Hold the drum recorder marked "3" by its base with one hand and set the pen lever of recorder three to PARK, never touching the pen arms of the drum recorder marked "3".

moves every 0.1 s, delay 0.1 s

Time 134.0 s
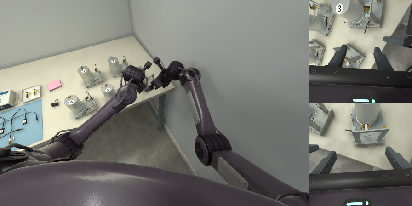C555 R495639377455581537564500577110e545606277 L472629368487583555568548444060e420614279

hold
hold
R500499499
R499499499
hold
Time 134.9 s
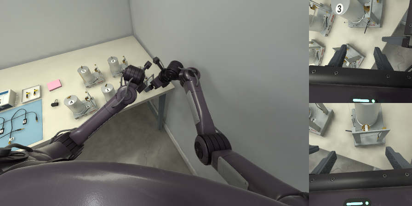C555 R495639378455581537564500577110e545606277 L472629368487583555568548444060e420614279

hold
hold
hold
hold
hold
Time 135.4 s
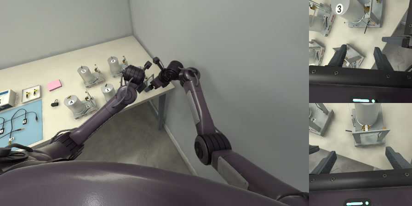C555 R495639378455581537564500577110e545606277 L472629368487583555568548444060e420614279

done
